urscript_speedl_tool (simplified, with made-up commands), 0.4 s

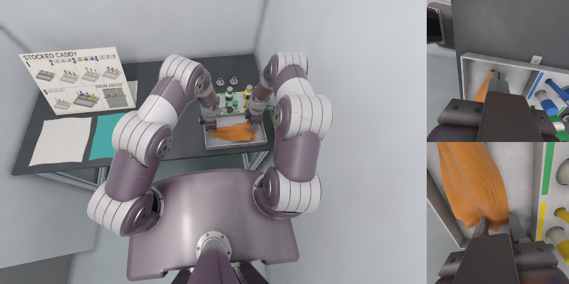R 194 832 466, 0 100 -8, -10 8 99, 46. L -15 796 422, 0 100 0, -10 0 100, 3. Base. Head -6 66. Camera 854, 0 91 41, 100 0 0

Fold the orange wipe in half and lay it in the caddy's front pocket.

right: speedl(in_tool([0.001, 0.027, -0.002, 0.00, 0.00, 0.00]), a=5)
right: rq_move(130)
left: speedl(in_tool([0.000, 0.000, 0.000, 0.00, 0.00, 0.00]), a=5)
left: rq_move(243)
set_base([0.000, 0.000, 0.000])
set_head([0.00, 0.00])
